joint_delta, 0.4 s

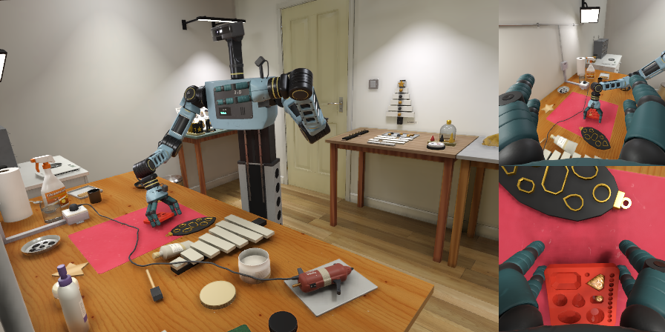R joints 26 23 -31 78 52 -78 31, 507 -134 29, 7 40 -91, 99 -17 -1, 91, tips 19 -53 131, 19 54 131, -19 54 131, -19 -54 131. L joints 49 41 -5 80 -57 89 -143, 529 228 512, 13 -99 -7, -99 -12 -3, 112, tips 19 66 131, 19 -66 131, -19 -66 131, -19 66 131. Torso joints 786. Base. Camera 1343 714 568, -84 -45 -29, -45 89 -7

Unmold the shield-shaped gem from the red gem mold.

R500495498487498510493501t500500500i500499500m500493502r500507502 L501499499499500500499500 B500500500
